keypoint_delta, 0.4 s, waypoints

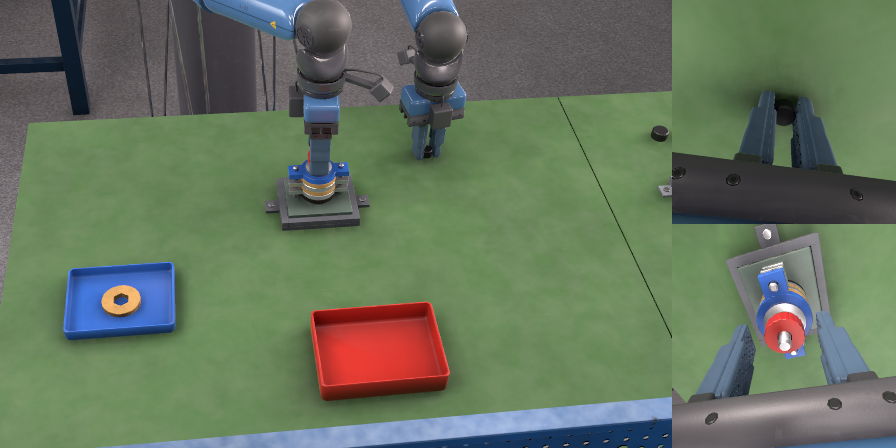R 9 950 1122, -1 100 0, 5 0 -100, 56. L 190 1045 1253, 0 100 0, 96 0 29, 19. Base. Camera 1059, 3 70 71, 100 -4 0

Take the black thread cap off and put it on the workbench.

R500502500502500459498500539 L500501500520501506480501494 B500500500
